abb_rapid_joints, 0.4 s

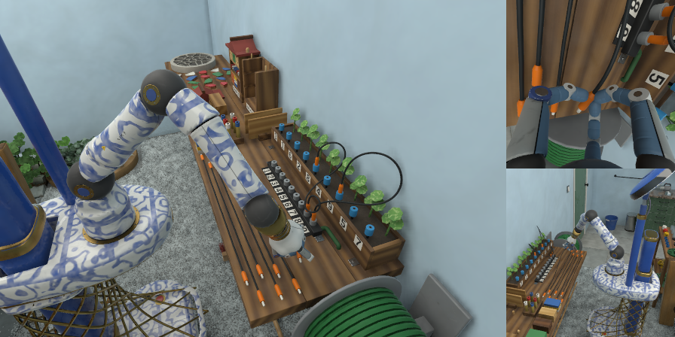R joints 16 41 -28 103 -111 -41 101, 547 -264 58, 46 9 -88, 87 -22 43, 7, tips 0 -12 131, 8 9 131, -4 10 130. Torso joints 518. Base. Camera 278 -726 750, 24 76 -61, 95 -32 -3
MoveAbsJ [16.5,40.7,-28.0,102.6,-111.5,-40.7,101.1], vmax, fine, tool0;
g_MoveTo 6.9;
Set_thumb [0.0,-12.1,130.6];
Set_index [8.1,8.8,131.0];
Set_middle [-4.0,9.6,130.3];
Set_torso [518.1];
Set_base [0.0,0.0,0.0];

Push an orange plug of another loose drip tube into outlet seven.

MoveAbsJ [22.3,33.6,-19.7,115.7,-77.5,-33.0,84.9], vmax, fine, tool0;
g_MoveTo 7.2;
Set_thumb [0.0,6.1,117.7];
Set_index [-12.9,-7.1,110.1];
Set_middle [12.2,-7.3,110.4];
Set_base [0.1,-0.1,0.0];
